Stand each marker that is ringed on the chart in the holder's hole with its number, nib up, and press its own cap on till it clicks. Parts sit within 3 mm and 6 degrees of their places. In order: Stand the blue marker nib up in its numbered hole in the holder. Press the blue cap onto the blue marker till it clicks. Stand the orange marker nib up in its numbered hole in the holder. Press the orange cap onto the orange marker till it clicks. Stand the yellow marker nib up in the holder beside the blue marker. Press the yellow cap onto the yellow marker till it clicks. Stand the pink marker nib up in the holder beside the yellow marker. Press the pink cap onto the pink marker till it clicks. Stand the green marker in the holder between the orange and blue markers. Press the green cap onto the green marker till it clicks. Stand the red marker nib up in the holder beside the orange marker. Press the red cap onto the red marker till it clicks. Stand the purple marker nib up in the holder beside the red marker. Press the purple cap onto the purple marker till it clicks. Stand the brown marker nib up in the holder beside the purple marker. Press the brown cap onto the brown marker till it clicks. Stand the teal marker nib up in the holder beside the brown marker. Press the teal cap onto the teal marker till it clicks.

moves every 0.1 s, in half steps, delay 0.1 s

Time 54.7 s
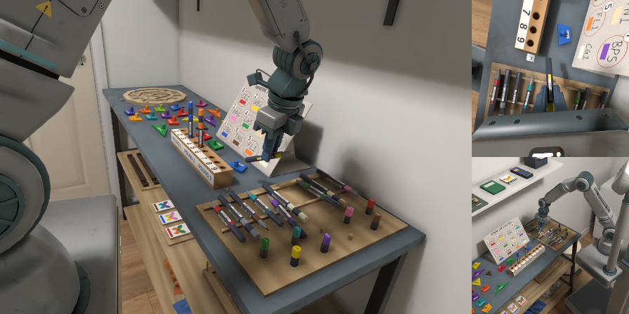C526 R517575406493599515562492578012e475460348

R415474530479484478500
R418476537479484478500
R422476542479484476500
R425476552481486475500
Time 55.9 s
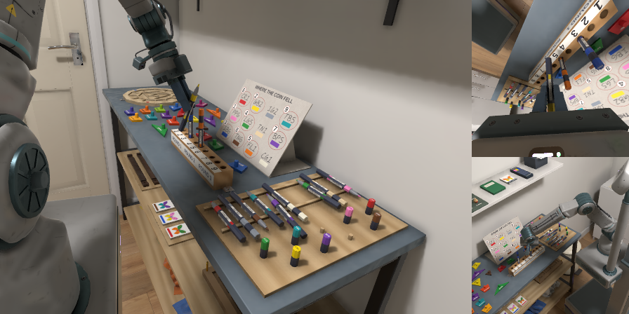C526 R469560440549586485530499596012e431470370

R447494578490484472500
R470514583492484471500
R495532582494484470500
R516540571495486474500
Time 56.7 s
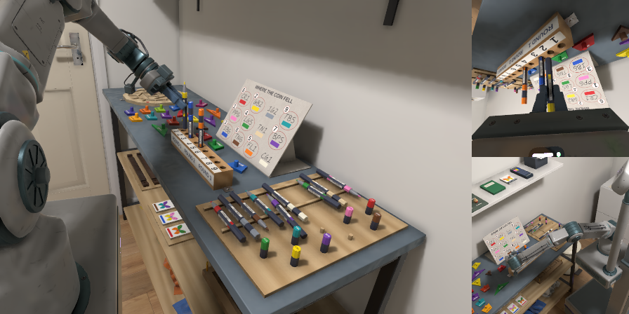C526 R466569466576564489514500599012e421499389

R505504502500498500500
hold
hold
R500506500
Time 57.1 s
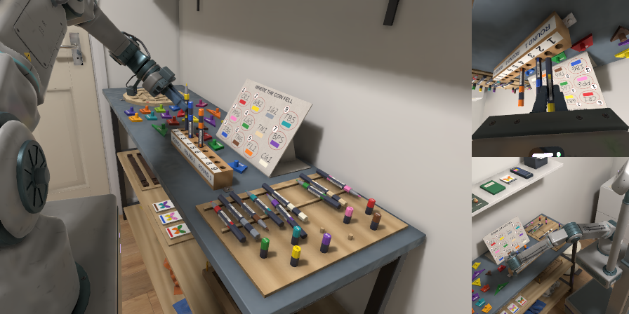C526 R467569466576564490513500599012e421500390

R501514502498500501500
R503516501
R502512499
R499510498
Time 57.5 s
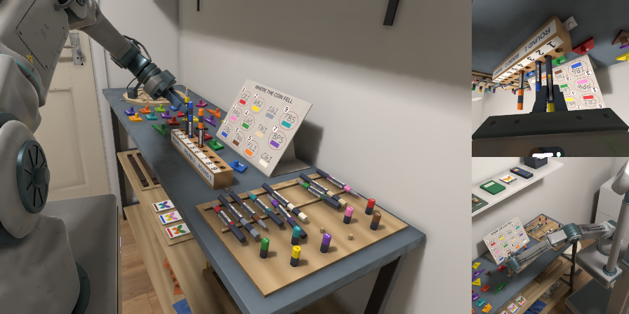C526 R467572466576564490513501599012e421502391

R497514499
R500522500
R500528500
R500530500
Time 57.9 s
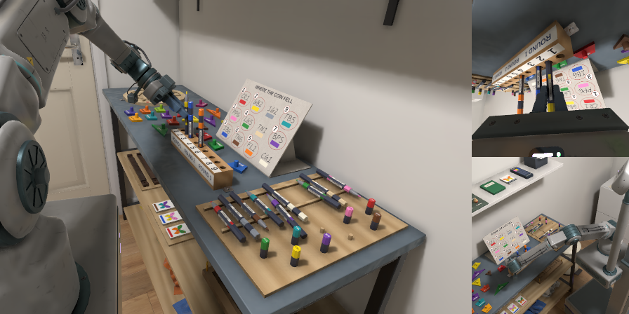C526 R467577466576564489513501599012e421504391

R500530500
R500526500
R500518500
hold
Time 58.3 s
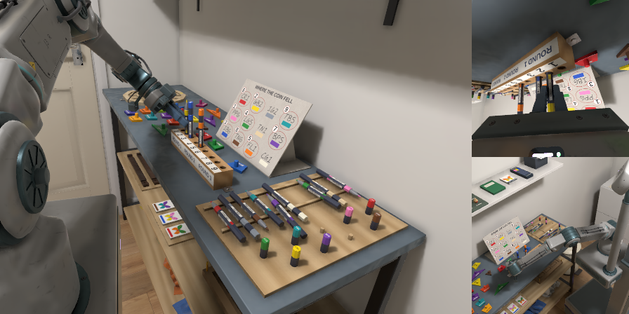C526 R467582466576564489513501599012e421507393

hold
hold
R500500500500500500510
R500500500500500500509
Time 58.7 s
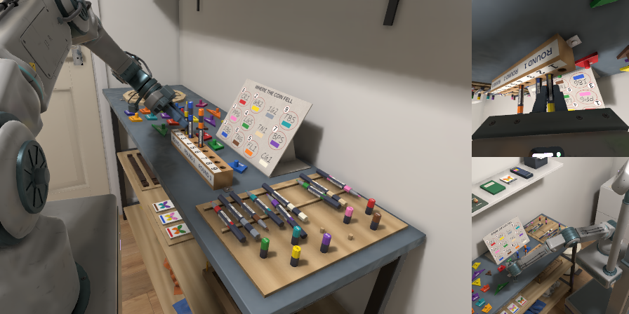C526 R467583466576564489513501599022e421507393

hold
hold
R496492499
R485482501
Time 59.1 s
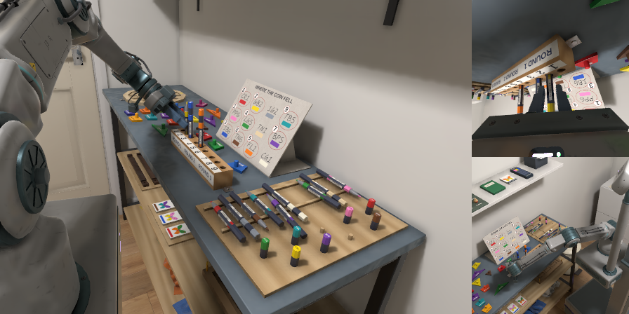C526 R467582466576564489513501599021e421507393

R473466503
R461450505
R465454504
R481476500
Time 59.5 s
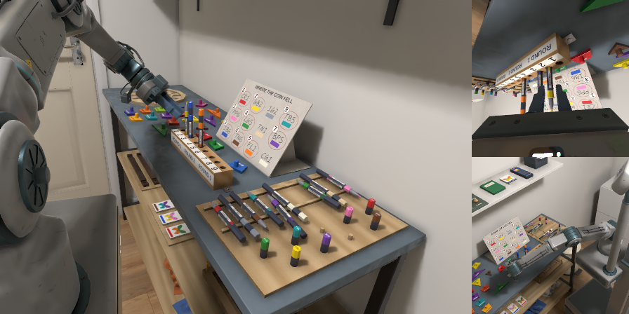C526 R460573467576565490513501599021e418504391

hold
hold
hold
hold
R498502477501498502505
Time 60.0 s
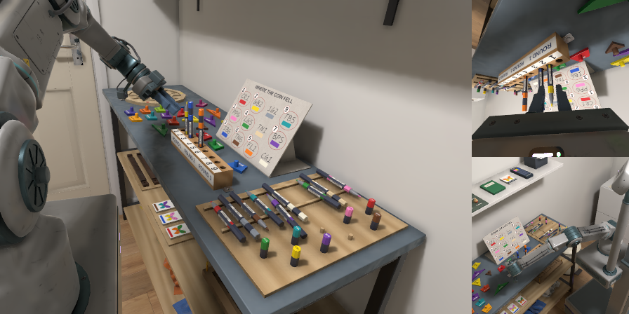C526 R459573467576564489513501599021e418504391

R500502451502496506500
R502502421502492512500
R506506402502488516500
R515508393501486521500
